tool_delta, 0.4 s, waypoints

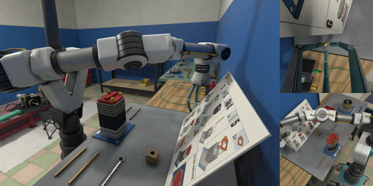R 279 351 638, -1 100 0, -73 0 68, 28, tips 0 -20 199, 18 10 200, -18 10 200. Camera 392, -1 36 93, 100 2 0

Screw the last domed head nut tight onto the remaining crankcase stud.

R503497525500500500501i500500500m500500500
